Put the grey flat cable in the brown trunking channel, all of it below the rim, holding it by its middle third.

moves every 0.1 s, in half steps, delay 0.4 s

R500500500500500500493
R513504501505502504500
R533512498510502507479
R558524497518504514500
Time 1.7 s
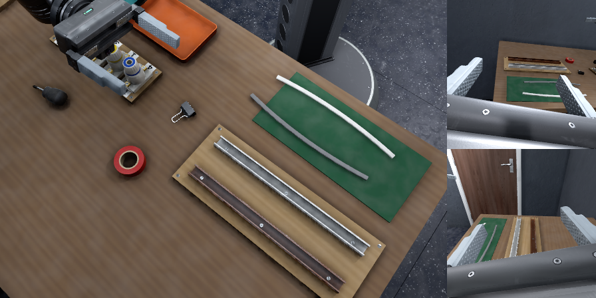C568 R473612327581508442445477420110e430569424 L624624340426507433434508574110e698655432

R578538495525506521487
R589548496529508526500
R590554498530508527486
R592560500530510527500
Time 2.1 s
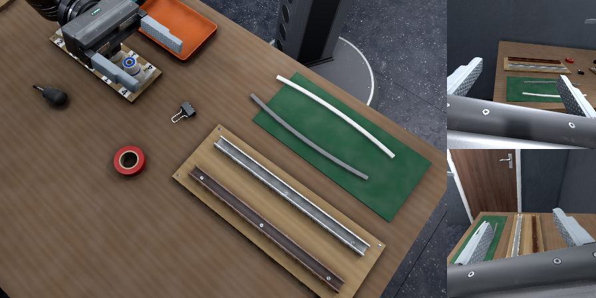C568 R479615326580515442445480419089e430565422 L624624340426507433434508574110e698655432

R590564498532510526487
R589568499531508525500
R589572499531508525486
R586576499529508526500
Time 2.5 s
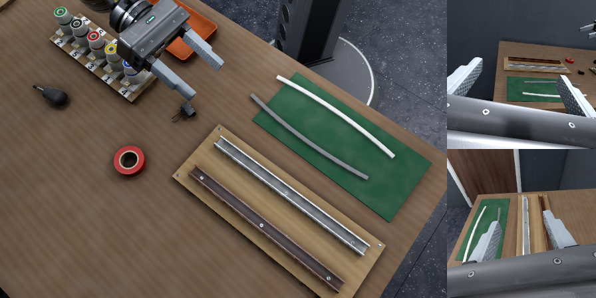C568 R495624326573538443443486419063e431559418 L624624340426507433434508574110e698655432

R583578498529508526493
R582582500529508526500
R580584501528508524500
R573578498524508522500
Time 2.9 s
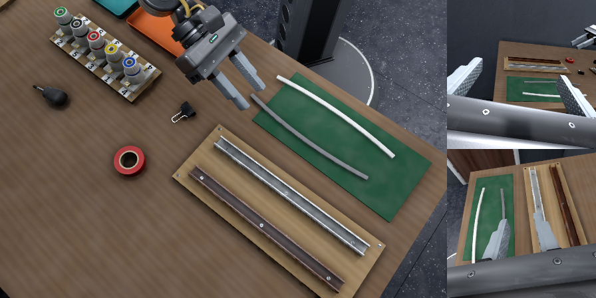C568 R515640326559563450440493420036e431567397 L624624340426507433434508574110e698655432

R562568499521506519500e574580384
R548554502516504515500e567556409
R532540504511504512500e554534435
R517524503508502507500
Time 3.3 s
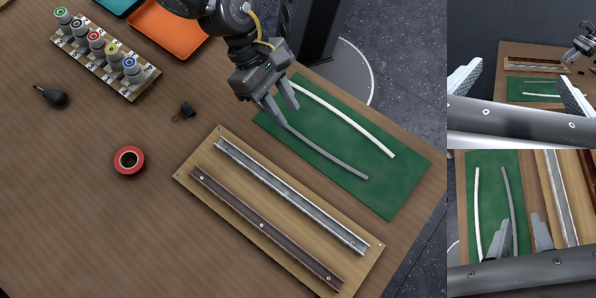C568 R529654326547578459437498422029e437582377 L624624340426507433434508574110e698655432

R507510500
hold
hold
hold
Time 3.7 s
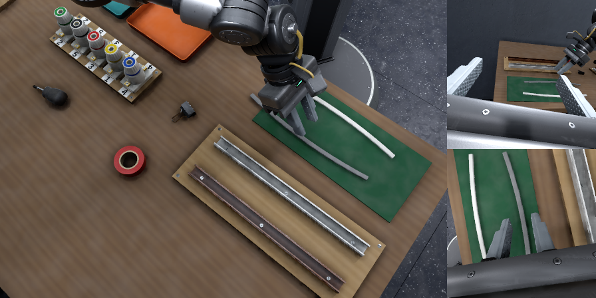C568 R538665326538586467435500424029e451596358 L624624340426507433434508574110e698655432

R506516495502500503500
R511534492505502506500
R513550491507502510500
R510552493509500508500
R505546496505500506500
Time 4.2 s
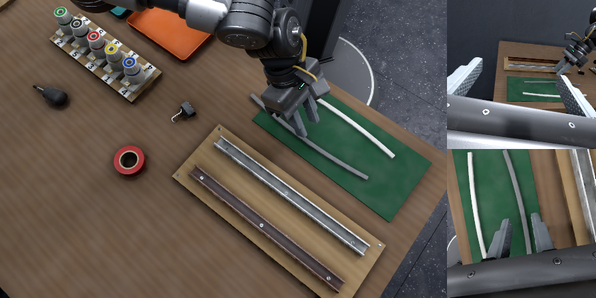C568 R539665326538587467435500424029e452596356 L624624340426507433434508574110e698655432

R500534500502500503500
R500520503
R500510500
R502504499
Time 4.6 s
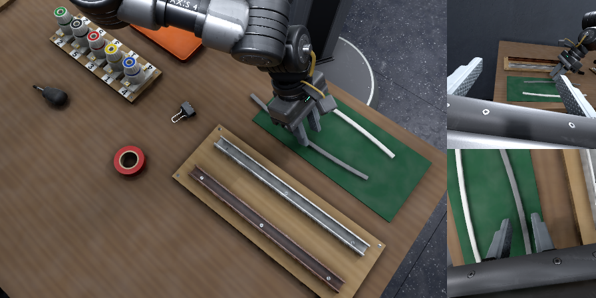C568 R541675324533590472434500425029e458602352 L624624340426507433434508574110e698655432

hold
hold
R502502499500500500471
hold
